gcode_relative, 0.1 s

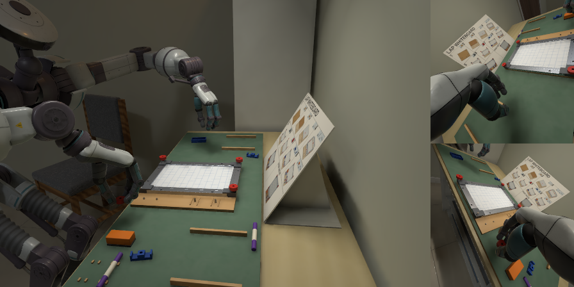R 569 -259 866, 0 -2 -100, 82 58 -1, 16, tips 21 38 154, 34 75 155, 9 74 155. L 704 262 906, -1 0 -100, -77 64 0, 28, tips 22 -34 153, 34 -82 154, 9 -82 154. Base. Camera 933 -871 1242, -16 93 -34, 99 16 -4

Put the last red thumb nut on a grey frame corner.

T1 G91 G1 X-0.7 Y24.1 Z-0.2 A0.4 B-0.1 C7.6 S1.1
T2 G91 G1 X0.0 Y0.0 Z0.0 A0.0 B0.0 C0.0 S27.8
